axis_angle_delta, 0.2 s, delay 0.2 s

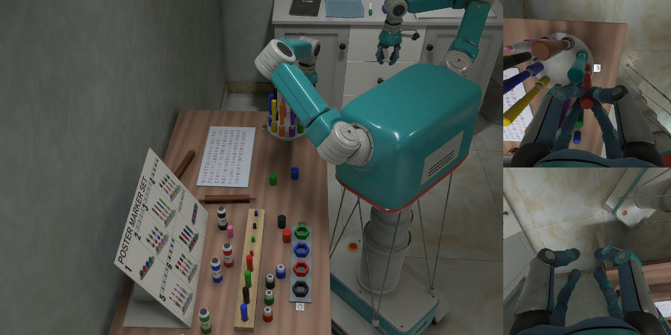R 343 -323 222, 0 0 -100, 20 98 0, 32, tips 0 -22 123, 22 0 123, 0 23 123, -22 0 123. L 452 -4 145, 3 -2 -100, 3 -100 2, 10, tips 0 12 122, 13 0 122, 0 -12 122, -11 0 122. Base. Camera -642 1132 1259, 57 -45 -68, -65 -76 -4

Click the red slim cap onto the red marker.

right position: 0.1 0.0 0.0; gripper: 3.2; thumb: 0.0 0.1 -0.1; index: -0.1 0.0 0.0; middle: 0.0 0.1 0.0; ring: 0.1 0.0 0.0
left position: -0.2 0.2 -2.0; rotation: 0.59 0.80 -0.14 0.8; gripper: 0.0; thumb: 0.0 -2.0 -1.2; index: -3.0 0.4 -2.2; middle: 0.0 2.8 -2.0; ring: 3.0 0.0 -2.2
base: 0.0 0.0 0.0
